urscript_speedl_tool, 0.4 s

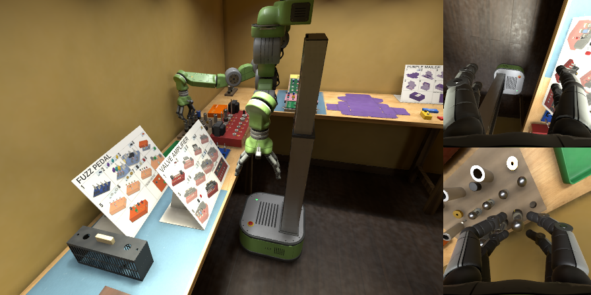R -253 595 1387, 0 100 0, -74 0 -67, 32, tips 18 -24 146, 18 24 147, -18 24 147, -18 -24 147. L 109 519 682, 0 100 0, -98 0 18, 126, tips 18 74 147, 18 -74 147, -18 -74 147, -18 74 147. Base. Camera 722, -2 51 86, 100 4 0

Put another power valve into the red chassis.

speedl(in_tool([0.003, 0.002, 0.059, 0.00, 0.00, 0.00]), a=5) # right
rq_move(190) # right
set_thumb([0.000, 0.000, 0.000]) # right
set_index([0.000, 0.000, 0.000]) # right
set_middle([0.000, 0.000, 0.000]) # right
set_ring([0.000, 0.000, 0.000]) # right
speedl(in_tool([0.000, 0.000, 0.000, 0.00, 0.00, 0.00]), a=5) # left
rq_move(0) # left
set_thumb([0.000, 0.000, 0.000]) # left
set_index([0.000, 0.000, 0.000]) # left
set_middle([0.000, 0.000, 0.000]) # left
set_ring([0.000, 0.000, 0.000]) # left
set_base([0.000, 0.000, 0.000])
